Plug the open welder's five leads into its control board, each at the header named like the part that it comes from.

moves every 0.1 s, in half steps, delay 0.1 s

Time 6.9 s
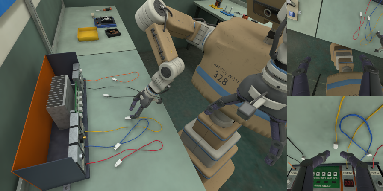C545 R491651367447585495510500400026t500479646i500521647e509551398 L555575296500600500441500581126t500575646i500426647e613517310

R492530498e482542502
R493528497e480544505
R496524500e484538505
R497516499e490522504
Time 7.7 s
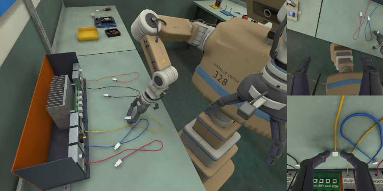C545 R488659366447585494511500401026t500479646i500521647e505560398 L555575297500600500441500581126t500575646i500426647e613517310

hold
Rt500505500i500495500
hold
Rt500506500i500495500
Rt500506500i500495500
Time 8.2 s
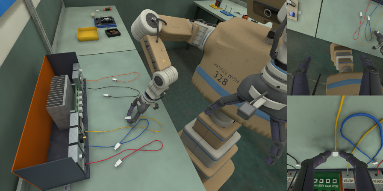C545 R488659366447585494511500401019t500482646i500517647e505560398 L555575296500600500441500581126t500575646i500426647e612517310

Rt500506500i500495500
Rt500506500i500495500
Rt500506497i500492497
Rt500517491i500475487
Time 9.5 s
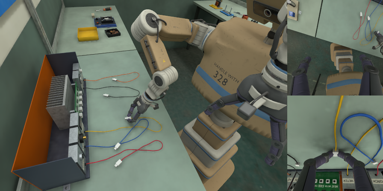C545 R488660366447585494511500401008t500488645i500513646e505560398 L555575296500600500441500581126t500575646i500426647e613517310

Rt500524487i500464478
Rt500527485i500461474
R503492501t500528483i500459472
R501482502
R495464503500498500500t500526485i500462475
R483446506t500520490i500469482
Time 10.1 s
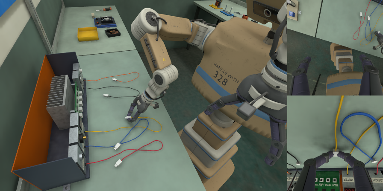C545 R488656367447585494511500401008t500488645i500513646e505557400 L555575296500600500441500581126t500575646i500426647e613517311

R463440513500494500500t500514494i500477489
R440448521500490500500t500512495i500479490
R422464527500486500500e468508597
R412478528500486500500e465532604
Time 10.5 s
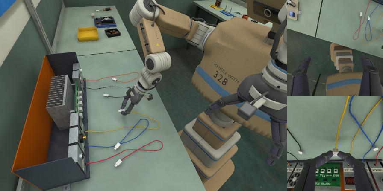C545 R477646370448585491518500402009t500487646i500513646e501552416 L555575296500600500441500581126t500575646i500426647e613517310

R406488527501486502500e471546593
R407494520501486502500e481544568
R412496510499490503500t500517492i500475487
R426500498499494503500t500519490i500471484
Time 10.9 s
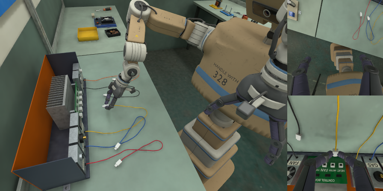C545 R457645374449585486526500404009t500487646i500513646e497560431 L554575297500600500441500581126t500575646i500426647e613517311

R445500494t500522489i500468481
R464502491t500525487i500464478
R482500494498498501500t500523488i500465479
Rt500517492i500473486
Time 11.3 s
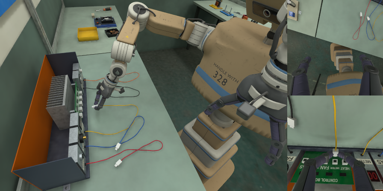C545 R447646373449585485528500404008t500488645i500513646e496563430 L555575296500600500441500581126t500575646i500426647e613517311

Rt500512494i500479490
hold
hold
hold
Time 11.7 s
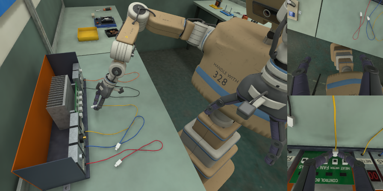C545 R447646373449585485528500404009t500487646i500513646e496563431 L555575297500600500441500581126t500575646i500426647e613517311

hold
R503496498
hold
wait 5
R491496496499498498500
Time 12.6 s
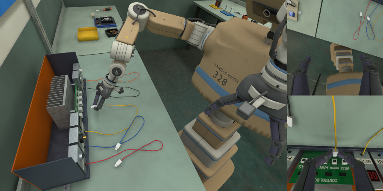C545 R447646373449585485528500404009t500487646i500513646e496563430 L555575297500600500441500581126t500575646i500426647e613517311

R475494494496496498500
R470494493
R471494492
R476494491
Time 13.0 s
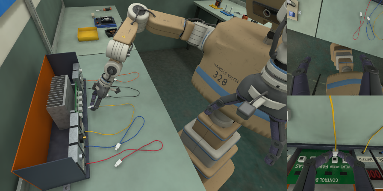C545 R442646371451585483530498405009t500487646i500513646e496564429 L555575297500600500441500581126t500575646i500426647e613517311

R479494492e497516483
R484496493
R485498495
R485498495
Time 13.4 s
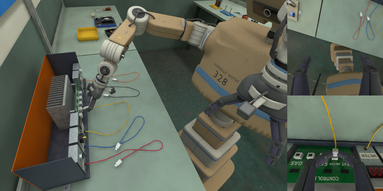C545 R437646370451585482530498405009t500487646i500513646e496566427 L555575297500600500441500581126t500575646i500426647e613517310

R482496494
R482496494t500516493i500475487
R484498493t500519491i500471484
R485496495t500522489i500468481
